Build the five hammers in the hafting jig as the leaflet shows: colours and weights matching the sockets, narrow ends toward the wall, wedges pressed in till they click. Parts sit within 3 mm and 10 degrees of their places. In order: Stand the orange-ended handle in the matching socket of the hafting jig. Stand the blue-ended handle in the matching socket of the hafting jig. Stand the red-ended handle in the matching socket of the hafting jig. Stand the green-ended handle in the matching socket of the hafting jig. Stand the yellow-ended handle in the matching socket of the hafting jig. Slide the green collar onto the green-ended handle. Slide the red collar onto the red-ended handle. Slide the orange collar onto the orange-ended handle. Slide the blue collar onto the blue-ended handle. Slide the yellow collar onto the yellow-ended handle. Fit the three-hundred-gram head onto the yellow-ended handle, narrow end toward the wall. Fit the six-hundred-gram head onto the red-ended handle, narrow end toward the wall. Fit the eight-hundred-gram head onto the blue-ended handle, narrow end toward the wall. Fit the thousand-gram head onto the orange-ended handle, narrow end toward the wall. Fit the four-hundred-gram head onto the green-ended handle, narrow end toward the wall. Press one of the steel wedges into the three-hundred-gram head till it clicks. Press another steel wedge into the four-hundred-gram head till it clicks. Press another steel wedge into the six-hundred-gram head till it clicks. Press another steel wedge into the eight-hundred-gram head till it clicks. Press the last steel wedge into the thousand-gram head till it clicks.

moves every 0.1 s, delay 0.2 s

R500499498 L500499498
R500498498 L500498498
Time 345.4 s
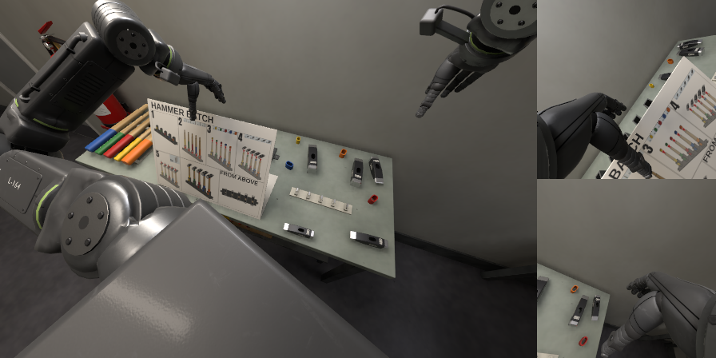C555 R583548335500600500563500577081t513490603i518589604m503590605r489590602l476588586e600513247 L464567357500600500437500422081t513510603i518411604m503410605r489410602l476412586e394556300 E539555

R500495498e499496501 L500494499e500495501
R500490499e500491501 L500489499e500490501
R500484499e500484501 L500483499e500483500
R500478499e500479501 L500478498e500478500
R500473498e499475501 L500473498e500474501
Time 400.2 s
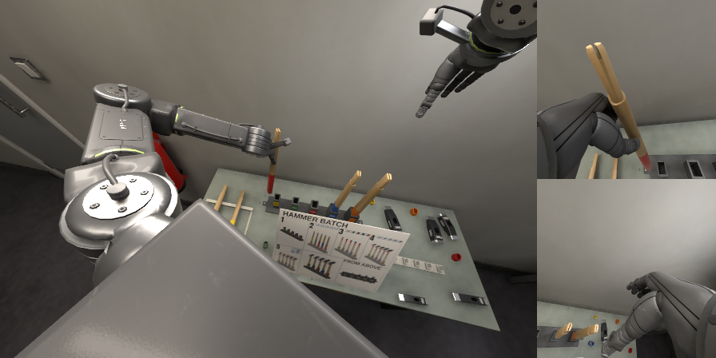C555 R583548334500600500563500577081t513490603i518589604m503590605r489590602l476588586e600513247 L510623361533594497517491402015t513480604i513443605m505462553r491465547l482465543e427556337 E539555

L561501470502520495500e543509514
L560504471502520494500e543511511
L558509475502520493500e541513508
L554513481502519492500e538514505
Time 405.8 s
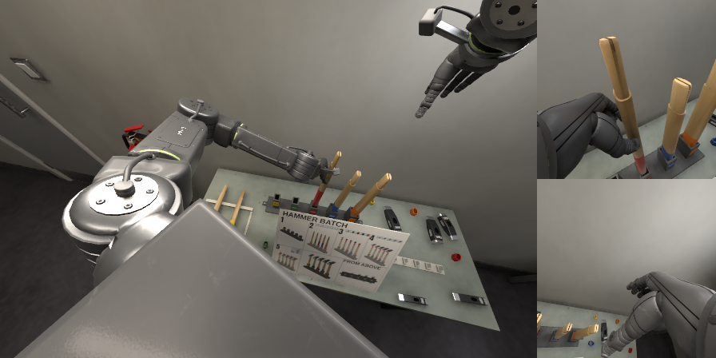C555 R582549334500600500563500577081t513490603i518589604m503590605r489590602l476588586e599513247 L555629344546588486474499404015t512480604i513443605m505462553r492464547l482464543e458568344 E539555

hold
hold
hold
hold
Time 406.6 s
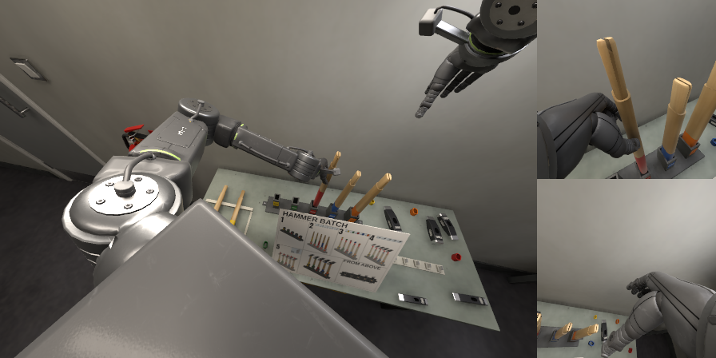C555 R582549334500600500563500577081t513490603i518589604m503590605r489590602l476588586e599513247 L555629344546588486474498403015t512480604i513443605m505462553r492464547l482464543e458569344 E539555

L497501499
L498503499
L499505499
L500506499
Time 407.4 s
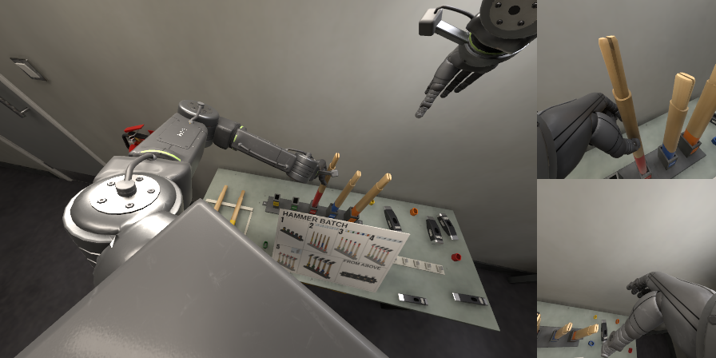C555 R582549334500600500563500577081t513490603i518589604m503590605r489590602l476588586e599513247 L555631344546588486474499403015t513480604i513443605m505462553r492464547l482464543e458570343 E539555

L500498499
hold
hold
hold
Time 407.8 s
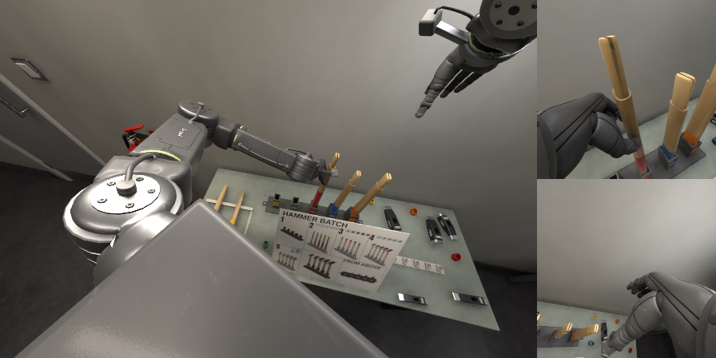C555 R582549335500600500563500577081t513490603i518589604m503590605r489590602l476588586e599513247 L555631344546588486474498403015t513480604i513443605m505462553r492464547l482464543e458570343 E539555

L499495498
L499492498
L500492499
L500495499
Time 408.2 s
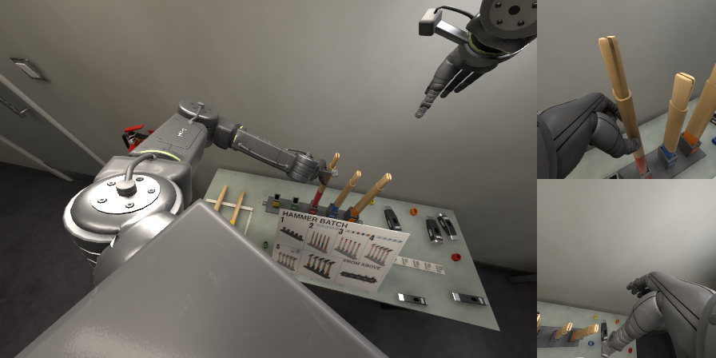C555 R582549334500600500563500577081t513490603i518589604m503590605r489590602l476588586e599513247 L555631344546588486474498403015t513480604i513443605m505462553r492464547l482464543e458570343 E539555

hold
hold
hold
hold
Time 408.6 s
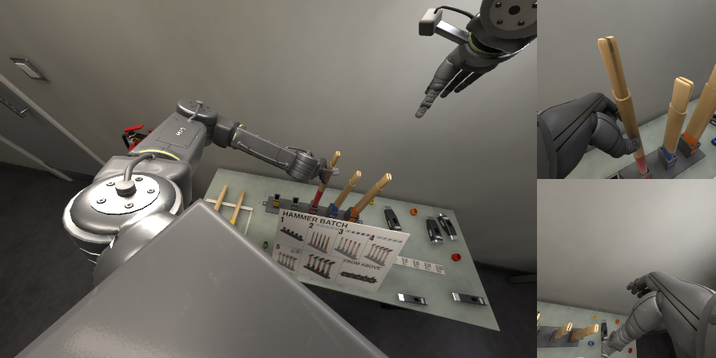C555 R582549334500600500563500577081t513490603i518589604m503590605r489590602l476588586e599513247 L555629344546588486474499403015t513480604i513443605m505462553r492464547l482464543e457569343 E539555

Lt500485496
hold
hold
L500499499
L501500500
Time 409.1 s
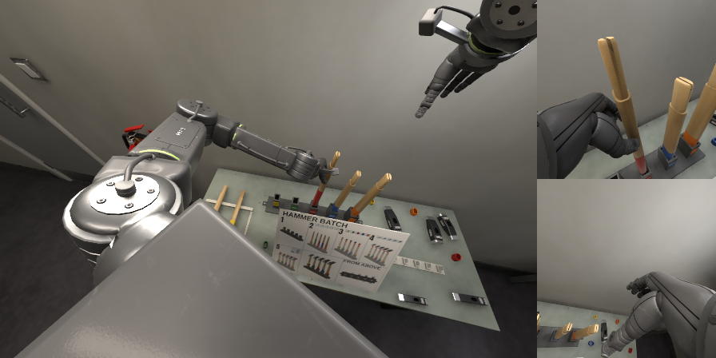C555 R582549334500600500563500577081t513490603i518589604m503590605r489590602l476588586e599513247 L554629344546588486474498403015t512480604i513443605m505462553r492464547l482464543e457569343 E539555

L502502500
L502504500
L501505499
L500506498
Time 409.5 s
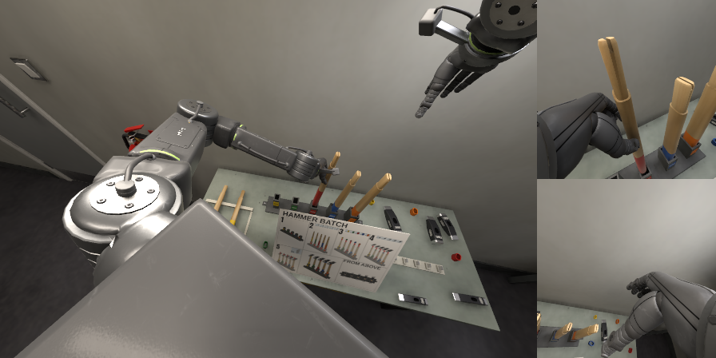C555 R582549334500600500563500577081t513490603i518589604m503590605r489590602l476588586e599513247 L555630344546588486474498403015t512480604i513443605m505462553r492464547l482464543e458569343 E539555

L499506498
L499507498
L500498499
hold
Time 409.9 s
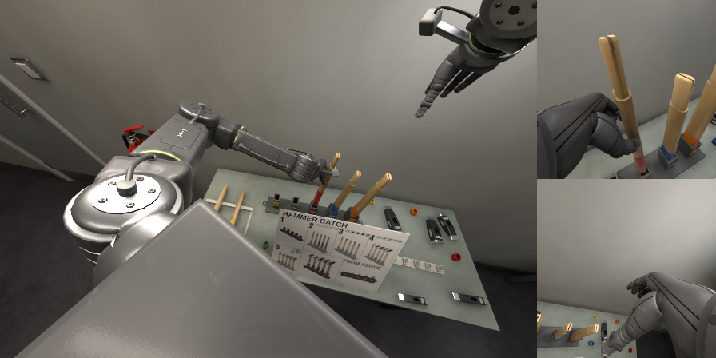C555 R582549334500600500563500577081t513490603i518589604m503590605r489590602l476588586e599513247 L555631344546588486474499403015t512480604i513443605m505462553r492464547l482464543e458570343 E539555

hold
hold
hold
hold
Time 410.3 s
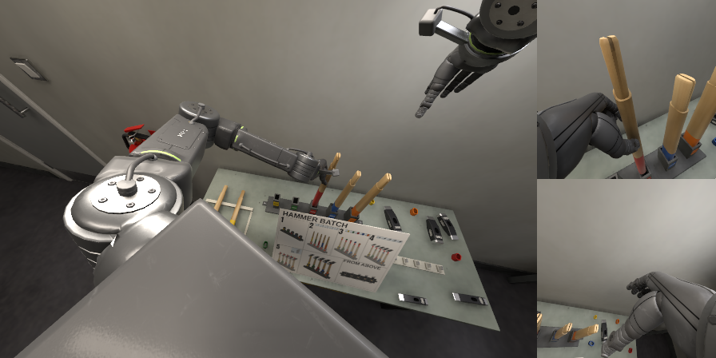C555 R582549334500600500563500577081t513490603i518589604m503590605r489590602l476588586e599513247 L555631344546588486474498403015t512480604i513443605m505462553r492464547l482464543e458570343 E539555

L498496498t503485496
L499494498
L499494499
hold
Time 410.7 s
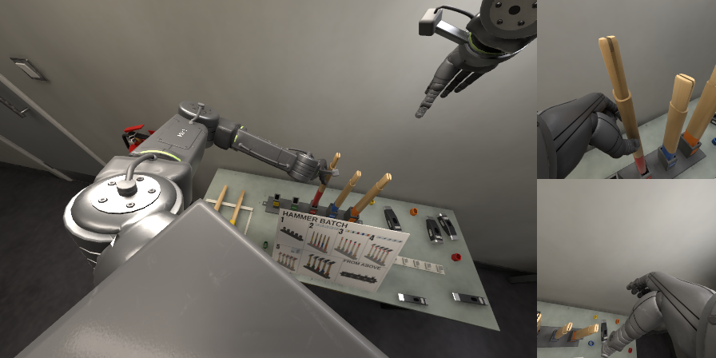C555 R582548334500600500563500577081t513490603i518589604m503590605r489590602l476588586e599512247 L555630344546588486474499403015t512480604i513443605m505462553r492464547l482464543e458570343 E539555

hold
L500498498
hold
hold
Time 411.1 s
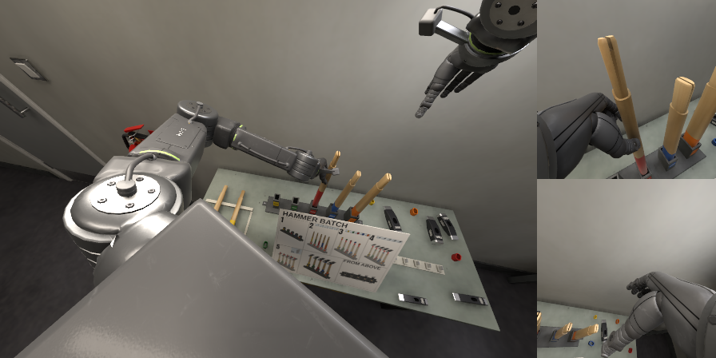C555 R582549334500600500563500577081t513490603i518589604m503590605r489590602l476588586e599513247 L555629344546588486474498403015t513480604i513443605m505462553r492464547l482464543e457570343 E539555

hold
hold
hold
hold
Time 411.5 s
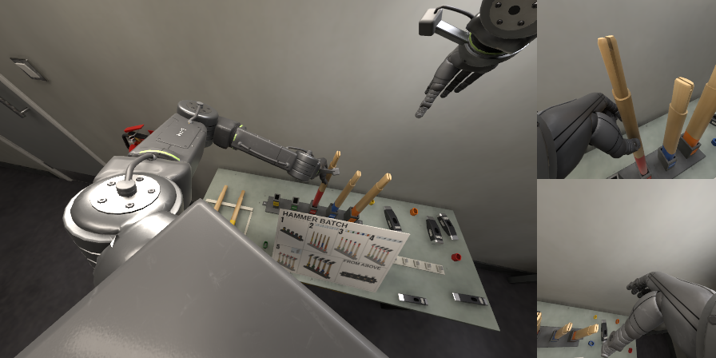C555 R582549334500600500563500577081t513490603i518589604m503590605r489590602l476588586e599513247 L555629344546588486474498403015t513480604i513443605m505462553r492464547l482464543e458570343 E539555

hold
L500500499
L501501499
L502502499
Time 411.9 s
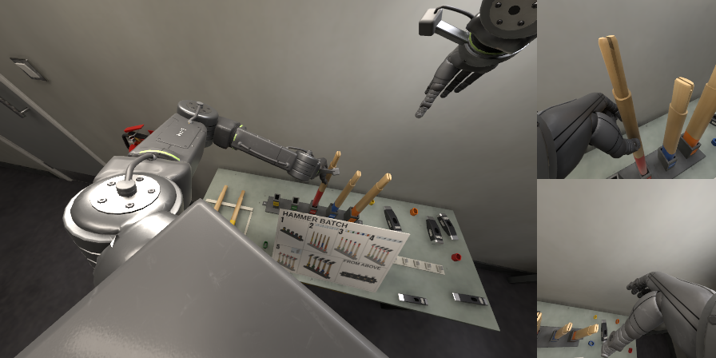C555 R582549334500600500563500577081t513490603i518589604m503590605r489590602l476588586e599513247 L555629344546588486474498403015t513480604i513443605m505462553r492464547l482464543e458570343 E539555

L501504499
L500505498
L500506498
L500506498
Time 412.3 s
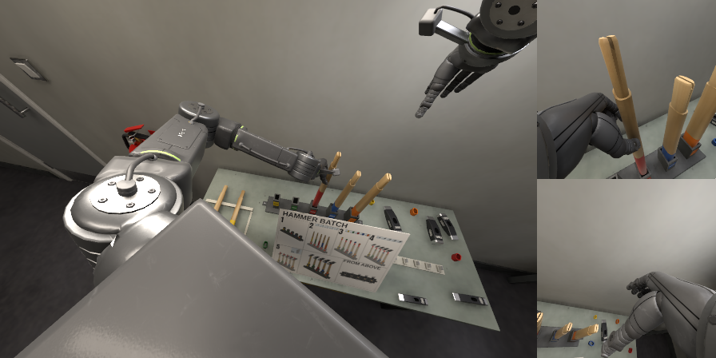C555 R582549334500600500563500577081t513490603i518589604m503590605r489590602l476588586e599513247 L555630344546588486474498403015t513480604i513443605m505462553r492464547l482464543e458570343 E539555

L500506499
L499505499
hold
hold
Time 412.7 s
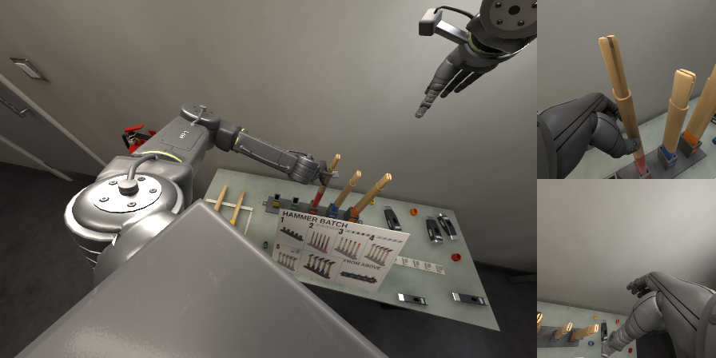C555 R582549334500600500563500577081t513490603i518589604m503590605r489590602l476588586e599513247 L556633344546588486474499403015t513480604i513443605m505462553r492464547l482464543e458571343 E539555

hold
L500507499t500485496
L500515498
L499525498e506512496
L499530498e507514495
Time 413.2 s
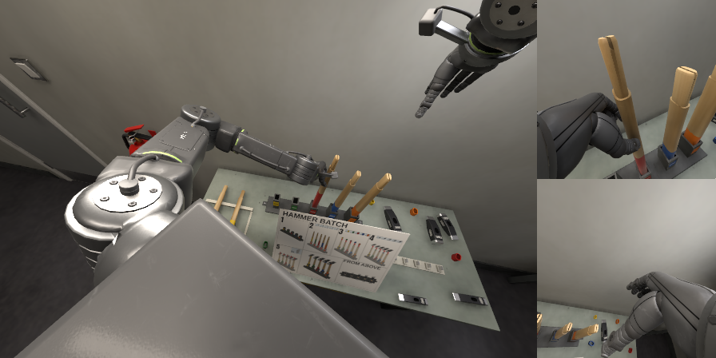C555 R582549334500600500563500577081t513490603i518589604m503590605r489590602l476588586e599513247 L555634344546588486474499403015t513480604i513443605m505462553r492464547l482464543e458572342 E539555

L499533498e508516494
L499532498t501489498i501511498e507516493
L499526497t501496499i501504499e506514494
L499519498t500501500i501500500e505510495
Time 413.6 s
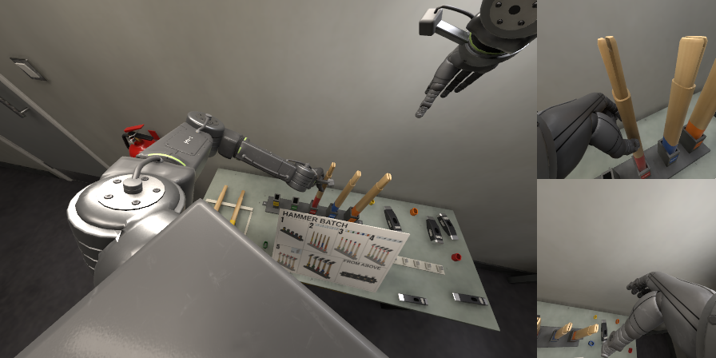C555 R582549334500600500563500577081t513490603i518589604m503590605r489590602l476588586e599512247 L555644344546588486474498403015t512480604i513443605m505462553r492464547l482464543e460577341 E539555

L499510498t500501500i500499500e503506497
L498503499t500502500i500498500e501502499
L490495501t500502500i500498500e492496502
L480489503e482491503
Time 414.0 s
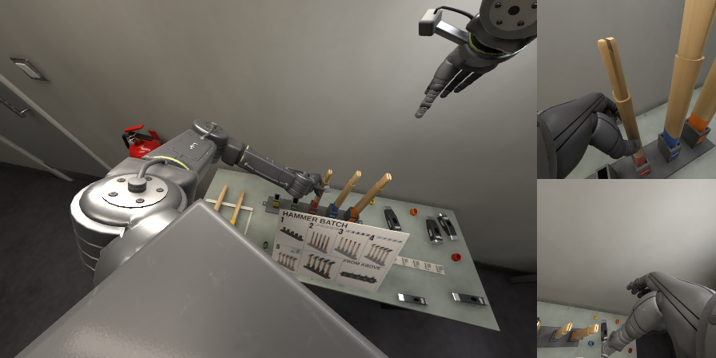C555 R582549334500600500563500577081t513490603i518589604m503590605r489590602l476588586e599513247 L555652344546588486474498403017t511482604i513441605m505462553r492464547l482464543e462581339 E539555

L470485505500499500500t501505500i500494500m500501503r500501502l500501502e472486504
L464483506500498501500t501505500m500500505r500502503
L456484509499493504500i500495500m500500505r500502505l501502504
L450486511497488508500m500500505r500500504l500501503
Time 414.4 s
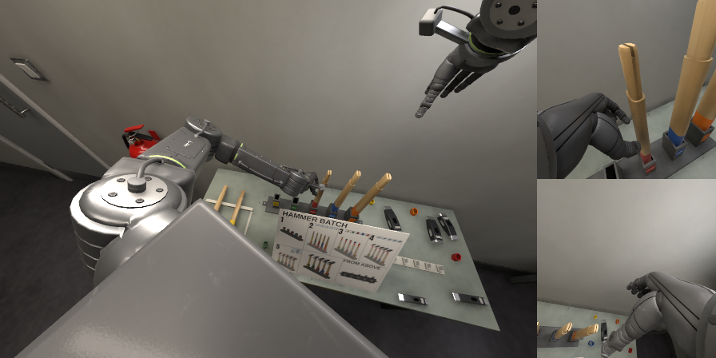C555 R582549334500600500563500577081t513490603i518589604m503590605r489590602l476588586e599512247 L551650345546588486474499403020t511483604i513439605m505462553r492464547l482464543e456578340 E539555

L444490512495484511500m500501504r500500502l500500503e468479499
L440495513494482512500m500501503r500500502l500500501e469478498
L438499513493481512500m500500502l500500501e470482495
L438502513493481512500r500500502l500500501e471485493
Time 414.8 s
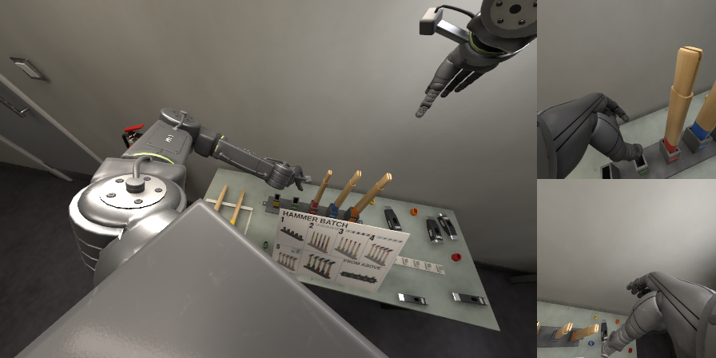C555 R582548334500600500563500577081t513490603i518589604m503590605r489590602l476588586e600512247 L536645349542590489483496401027t512488604i513434605m505463560r492466552l482466547e444572340 E539555

L440505512493480512500r500500502e474487493
L441507511493480511500
L444510510493480511500l501501501
L445512509493480510500
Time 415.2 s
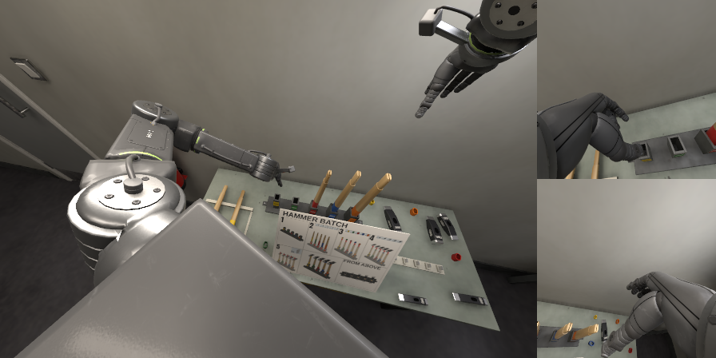C555 R582549334500600500563500578081t513490603i518589604m503590605r489590602l476588586e600513247 L512645354531595490510486401027t512488604i513433605m505463562r492466555l481466549e433566338 E539555

L447515507493480510500
L448518506493479510500
L450521504493480510500
L451523503493480510500
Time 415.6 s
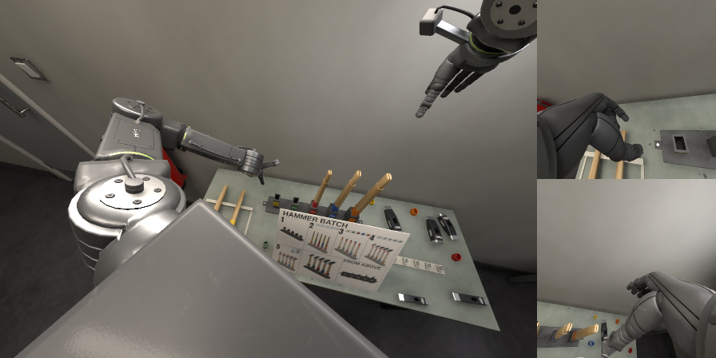C555 R583548334500600500563500577081t513490603i518589604m503590605r489590602l476588586e600513247 L495648358523597489531481407027t512488604i513433605m505463562r492466556l482467550e426563335 E539555

L452525501493480510500
L453527500493480509500
L454530498493480509500
L455532496492480509500e507509502
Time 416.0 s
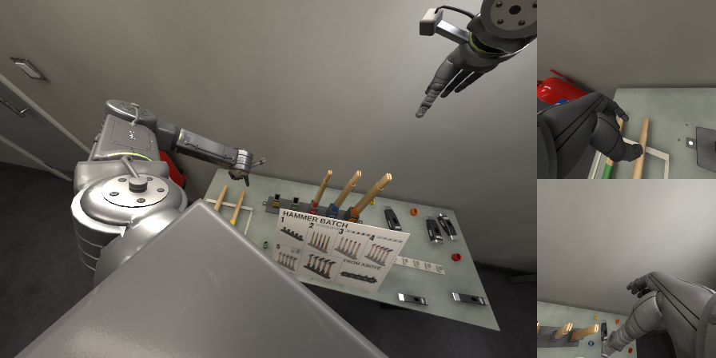C555 R583548334500600500563500577081t513490603i518589604m503590605r489590602l476588586e600513247 L475657360514598484557479421027t512488604i513433605m505463562r492466556l482467550e424564333 E539555

L456534494492480510500
L458535493492480510500
L460537492492480510500
L463537490493480509500
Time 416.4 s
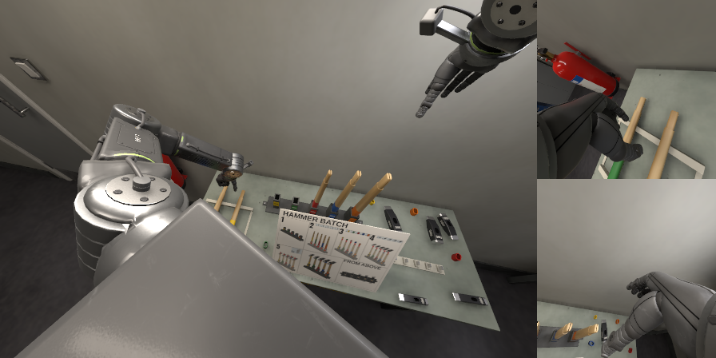C555 R583548334500600500563500577081t513490603i518589604m503590605r489590602l476588586e600513247 L459668359509597478577479439027t512488604i513433605m505463562r492466556l482467550e425567333 E539555

L468535490493481508500
L473531491493482508500
L482523494494486506500
L489514496495489504500
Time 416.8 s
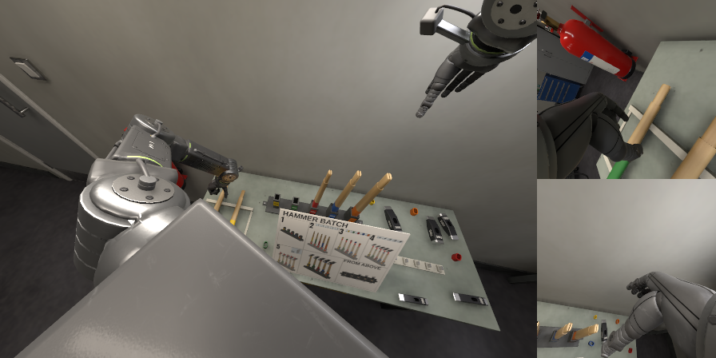C555 R583548334500600500563500577081t513490603i518589604m503590605r489590602l476588586e600513246 L446682356505595470591483462027t512488604i513433605m505463562r492466556l482467550e430574333 E539555

L496506498
L498502499499497501500
hold
L500499498
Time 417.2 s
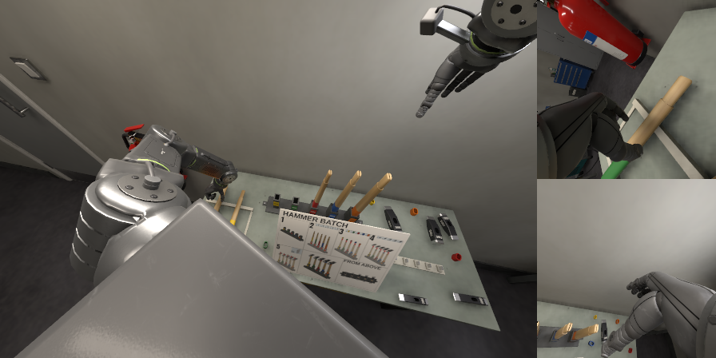C555 R583548334500600500563500577081t513490603i518589604m503590605r489590602l476588586e600513246 L441688354504593464596486476027t512488604i513433605m505463562r492466556l482467550e435580332 E539555

hold
hold
L501505499500500500500
L501511500499499499500
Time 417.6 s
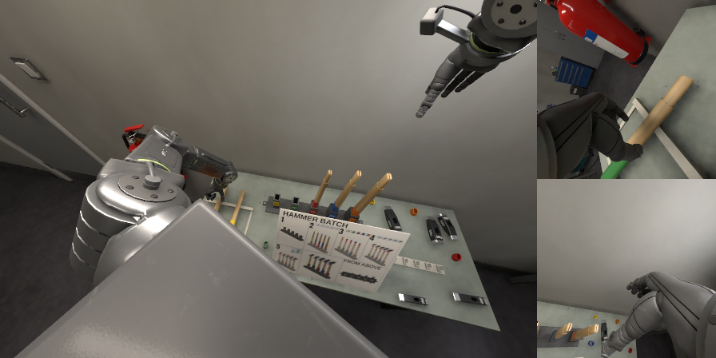C555 R583548334500600500563500577081t513490603i518589604m503590605r489590602l476588586e600513247 L441688354504593464596487477027t512488604i513433605m505463562r492466556l482467550e435581332 E539555

L501518500
L501521500t500497500i500503500
L500520499t500495500i500505500
L501516499t500495500i500505500
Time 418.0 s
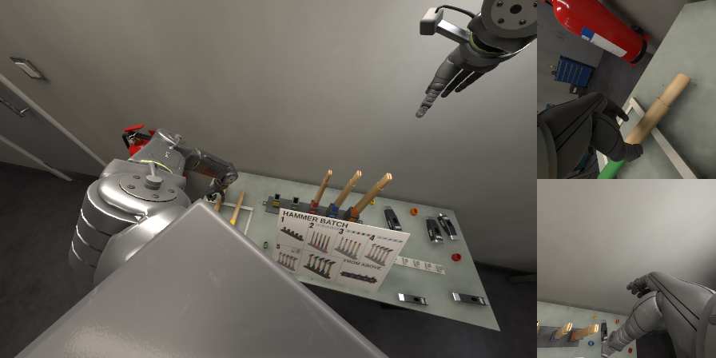C555 R583548334500600500563500577081t513490603i518589604m503590605r489590602l476588586e600513247 L441691355505593463597486478027t512488604i513433605m505463562r492466556l482467550e437584332 E539555

L500509498t500496500i500505500
Lt500496500i500505500
Lt500496500i500506500
L500500499t500496500i500506500
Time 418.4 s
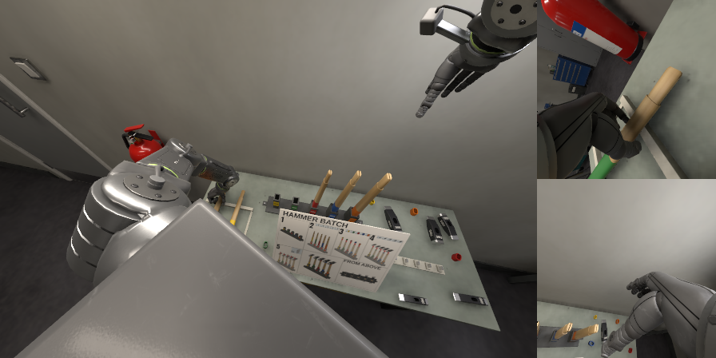C555 R583548334500600500563500577081t513490603i518589604m503590605r489590602l476588586e600513246 L441698355506593463597486478020t513483604i513439606m505463562r492466556l482467550e442589330 E539555

Lt500496500i500506500
Lt500499500i500503499
Lt501494499i501507498m500500499r500500499
L500498498t501489497i501511496m500500497r500500497l500500498
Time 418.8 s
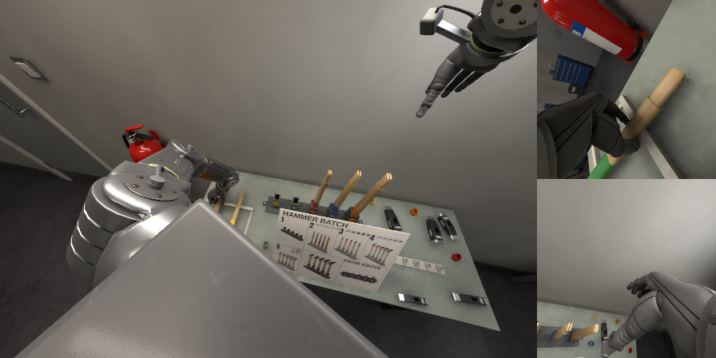C555 R583548334500600500563500577081t513490603i518589604m503590605r489590602l476588586e600513247 L441698355505593463597486478014t512480605i513444606m505463562r492466556l482467550e442590330 E539555

L500492498t501487497i501511497
L500483497t501487497i502512497m500500497l501500498
L499473495m500500497r500500498l501499498e483475508
L499466492r500500498
L498462488m500500497r500500498l500500498
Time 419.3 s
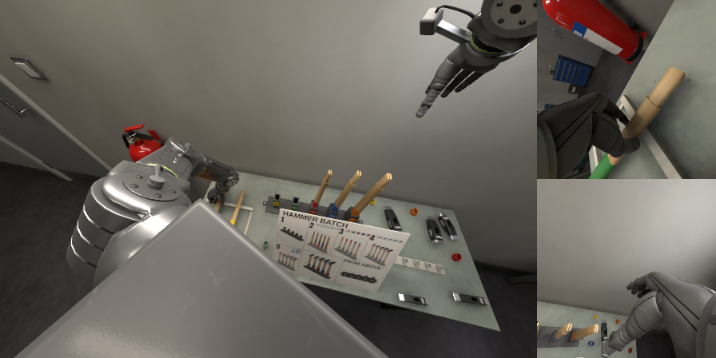C555 R583548334500600500563500577081t513490603i518589604m503590605r489590602l476588586e600513246 L441696354505593463597486478012t512479604i513445605m505463559r492466553l482467548e440588330 E539555

L497461485
L496462483m500500498r500500498l500500498
L496464481m500500498r500500498
L497471483
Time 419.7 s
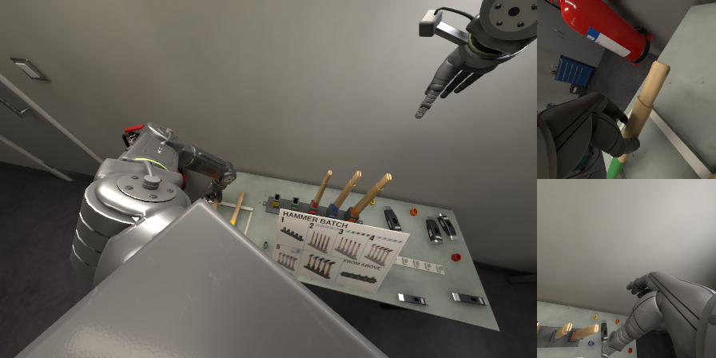C555 R583549334500600500563500578081t513490603i518589604m503590605r489590602l476588586e600513246 L441685351505593464596486478012t512479604i513445606m506463556r492466551l482467546e432577332 E539555

L498478486
L499487491m500499499r500499499l500499499
L499493495
hold
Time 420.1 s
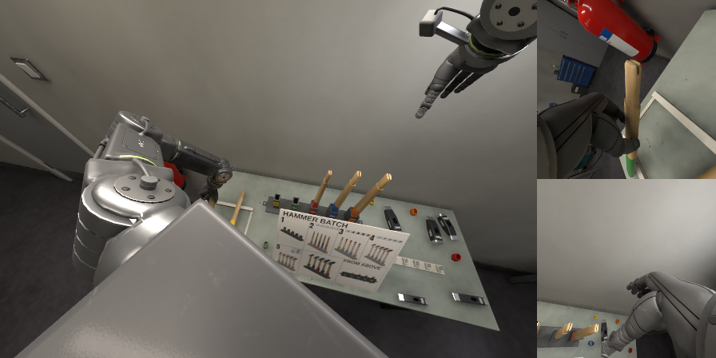C555 R583549334500600500563500577081t513490603i518589604m503590605r489590602l476588586e600513247 L440675346505593464596486478012t512479604i513445606m506463554r492466549l482466544e424569331 E539555

hold
Lt502487497r499499499l500499499
L500497498i501513496
L500488498t502485496i502514495
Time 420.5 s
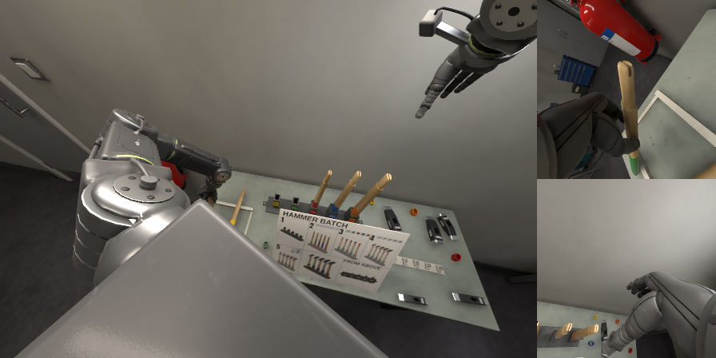C555 R583549334500600500563500577081t513490603i518589604m503590605r489590602l476588586e600513247 L439673345505593463596486478013t512479604i513445606m506462553r492465548l482465543e422568331 E539555

L500476499r500499499
L501469499502503500500
L502467499504507499500
L505471500507513497500
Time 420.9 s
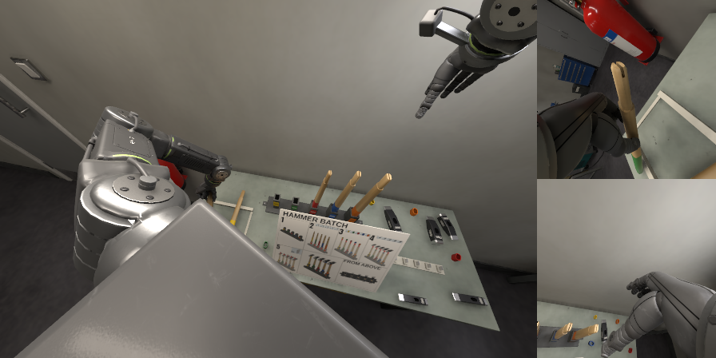C555 R583549334500600500563500577081t513490603i518589604m503590605r489590602l476588586e600513246 L439669345505593463596486478013t513479605i513446605m506462553r491464547l482464542e421566330 E539555

L508475501509517496500
L513478503511519495500
L516478504512519494500
L520477506512518493500
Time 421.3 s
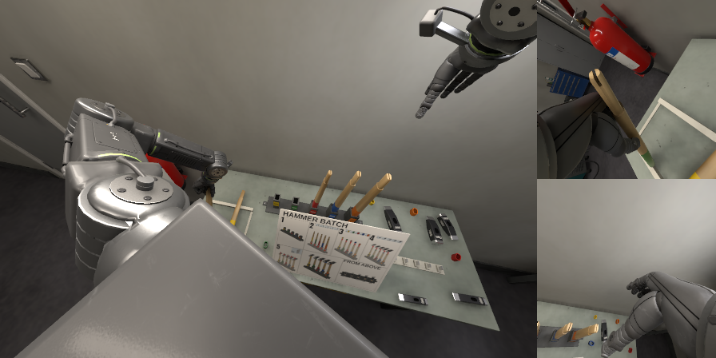C555 R583549334500600500563500577081t513490603i518589604m503590605r489590602l476588586e600513247 L441659346503596471591485462012t513479604i513446605m506462553r491464547l482464542e415559327 E539555

L522476506512518492500
L525475507512518491500
L528474508512518490500
L531473508511517489500
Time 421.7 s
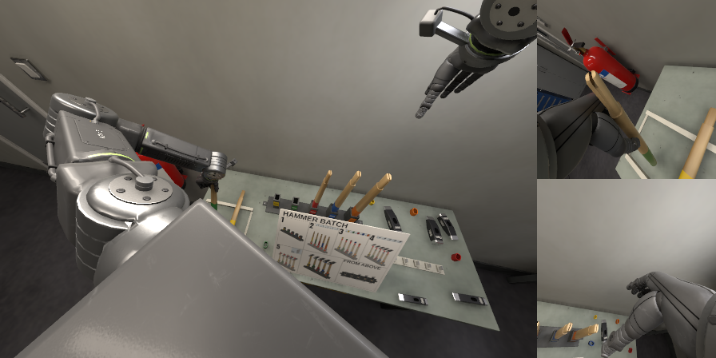C555 R583549334500600500563500577081t513490603i518589604m503590605r489590602l476588586e600513247 L448651349506599484579485441012t513479604i513446605m506462553r491464547l482464542e411555324 E539555

L534473508511517489500
L537472508510518489500
L541472508510518489500
L544472508509519489500
